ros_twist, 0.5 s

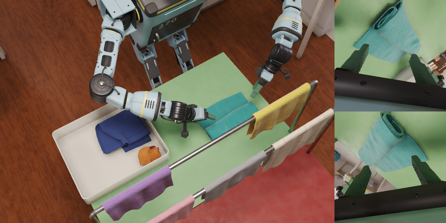R 528 -125 892, 8 60 -80, -55 -64 -53, 81. L 530 148 889, 10 -60 -80, 54 -64 55, 81. Base. Camera 1150 -612 2372, -44 22 -87, 51 86 -4

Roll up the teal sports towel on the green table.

right_twist: {linear: {x: 0.017, y: -0.006, z: -0.011}, angular: {x: 0.24, y: 0.36, z: -0.51}}
right_gripper: {position: 0.091}
left_twist: {linear: {x: 0.013, y: 0.010, z: -0.011}, angular: {x: -0.25, y: 0.36, z: 0.51}}
left_gripper: {position: 0.091}
cmd_vel: {linear: {x: 0.000, y: 0.000}, angular: {z: 0.000}}
